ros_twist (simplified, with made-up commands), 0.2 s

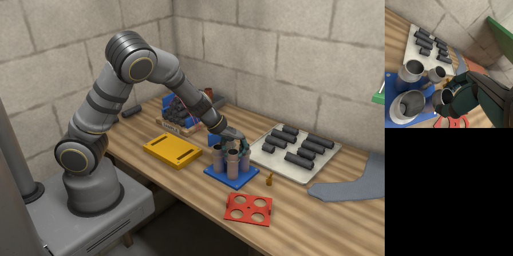R 478 -137 113, -2 0 -100, 71 -71 -2, 30, tips 14 16 105, 20 58 105, 6 58 106. Base. Camera -208 -664 734, 60 62 -51, 69 -72 -6

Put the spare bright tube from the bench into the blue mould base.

twist: {linear: {x: -0.001, y: 0.000, z: -0.024}, angular: {x: 0.00, y: 0.00, z: 0.00}}
gripper: {position: 0.015}
thumb: {thumb_x: 0.000, thumb_y: 0.000, thumb_z: 0.000}
index: {index_x: 0.000, index_y: 0.000, index_z: 0.000}
middle: {middle_x: 0.000, middle_y: 0.000, middle_z: 0.000}
cmd_vel: {linear: {x: 0.000, y: 0.000}, angular: {z: 0.00}}
